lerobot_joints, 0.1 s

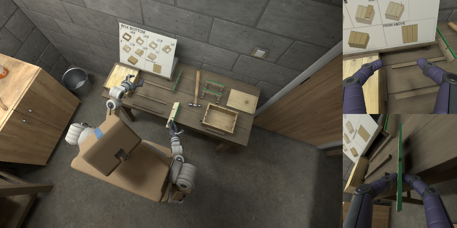R joints -27 0 -16 108 -11 -15 137, 355 -84 36, 82 45 -36, 0 -63 -78, 0, tips 0 -9 145, 0 7 146. L joints 12 -7 1 120 -10 -77 89, 519 225 202, 81 -11 -57, -14 -99 0, 59, tips 0 38 146, 0 -38 146. Torso joints 563. Base. Camera -4 -227 1385, 29 12 -95, 35 -94 -1
{"right_j1.pos": -26.6, "right_j2.pos": 0.2, "right_j3.pos": -15.8, "right_j4.pos": 108.4, "right_j5.pos": -11.0, "right_j6.pos": -14.9, "right_j7.pos": 137.5, "right_grip.pos": 0, "right_thumb_x.pos": 0.0, "right_thumb_y.pos": -8.9, "right_thumb_z.pos": 144.6, "right_index_x.pos": 0.0, "right_index_y.pos": 6.9, "right_index_z.pos": 145.8, "left_j1.pos": 12.1, "left_j2.pos": -7.4, "left_j3.pos": 1.4, "left_j4.pos": 120.4, "left_j5.pos": -9.6, "left_j6.pos": -77.2, "left_j7.pos": 88.8, "left_grip.pos": 47, "left_thumb_x.pos": 0.0, "left_thumb_y.pos": 38.3, "left_thumb_z.pos": 145.7, "left_index_x.pos": 0.0, "left_index_y.pos": -37.6, "left_index_z.pos": 146.4, "t1.pos": 562.6, "forward.pos": 0.0, "left.pos": 0.0, "turn_left.pos": 0.0}

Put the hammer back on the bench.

{"right_j1.pos": -25.5, "right_j2.pos": -1.8, "right_j3.pos": -20.2, "right_j4.pos": 111.1, "right_j5.pos": -1.9, "right_j6.pos": -23.0, "right_j7.pos": 125.9, "right_grip.pos": 0, "right_thumb_x.pos": 0.0, "right_thumb_y.pos": 15.6, "right_thumb_z.pos": 129.9, "right_index_x.pos": 0.0, "right_index_y.pos": -30.1, "right_index_z.pos": 119.2, "left_j1.pos": 12.1, "left_j2.pos": -7.4, "left_j3.pos": 1.4, "left_j4.pos": 120.4, "left_j5.pos": -9.6, "left_j6.pos": -77.2, "left_j7.pos": 88.8, "left_grip.pos": 47, "left_thumb_x.pos": 0.0, "left_thumb_y.pos": 38.2, "left_thumb_z.pos": 145.8, "left_index_x.pos": 0.0, "left_index_y.pos": -37.5, "left_index_z.pos": 146.5, "t1.pos": 562.8, "forward.pos": 0.0, "left.pos": 0.1, "turn_left.pos": 0.0}
